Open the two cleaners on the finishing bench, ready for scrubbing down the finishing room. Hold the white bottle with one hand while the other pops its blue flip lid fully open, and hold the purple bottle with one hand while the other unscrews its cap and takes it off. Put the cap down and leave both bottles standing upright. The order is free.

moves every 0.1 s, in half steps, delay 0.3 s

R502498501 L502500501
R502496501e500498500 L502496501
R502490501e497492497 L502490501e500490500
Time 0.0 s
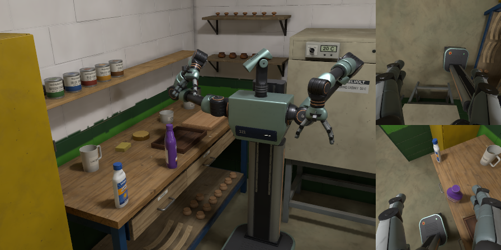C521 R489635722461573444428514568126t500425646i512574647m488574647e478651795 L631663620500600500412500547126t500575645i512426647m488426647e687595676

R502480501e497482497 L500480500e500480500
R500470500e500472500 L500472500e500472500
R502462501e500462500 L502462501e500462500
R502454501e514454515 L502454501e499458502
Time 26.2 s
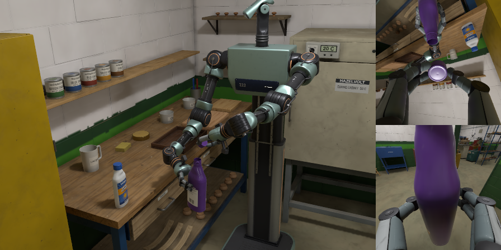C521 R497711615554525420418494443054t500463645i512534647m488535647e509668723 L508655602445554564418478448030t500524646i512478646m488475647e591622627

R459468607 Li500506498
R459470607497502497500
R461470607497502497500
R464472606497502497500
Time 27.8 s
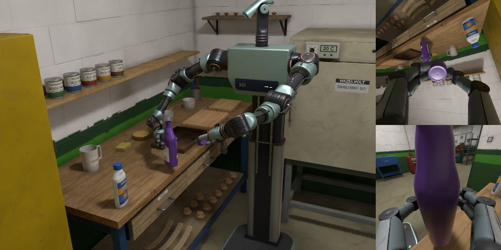C521 R464700705539521410408499460054t500463645i512534647m488535647e484628791 L507654603444552565418477448031t500525646i512478646m488475647e591623627

R498530527504510501500
R502522507t500534490m500469489
R504510499
hold
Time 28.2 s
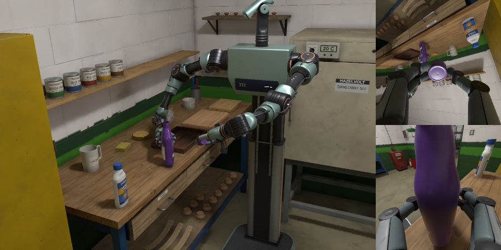C521 R460707723522528406403499477054t500463645i512534647m488535647e486623796 L507654604444552565418477448031t500525646i512478646m488475647e591622627

hold
hold
R504502501t500526493i500478494m500477493
R503502503t500509499i500492499m500492499
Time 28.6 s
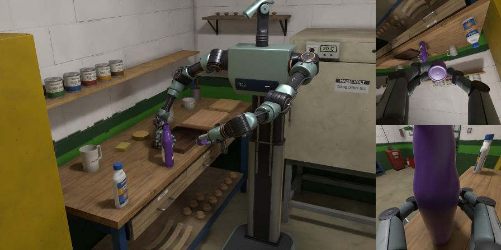C521 R460710723520528406402499479054t500463645i512534646m488534647e489627796 L507654603444552565418477448031t500525646i512478646m488475647e591622627

Rt500499500i500501500m500501500
Rt500498500i500502500m500502500
Rt500497500i500502500m500502500
R503498505t500496500i500503500m500503500
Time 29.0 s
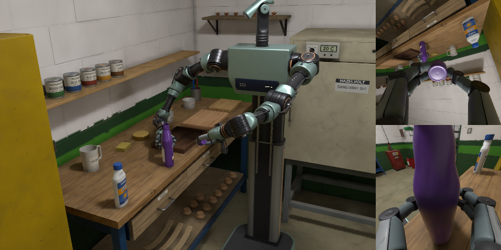C521 R460710723521528406402499478055t500463645i512535646m488535647e489628796 L507654604444552565418477448031t500525646i512478646m488475647e591622627

R500494519t500487500i500513500m500513500 L503496503
R496490539t500489500i500513500
R488484572t500492500i500510500
R484478596498500499500
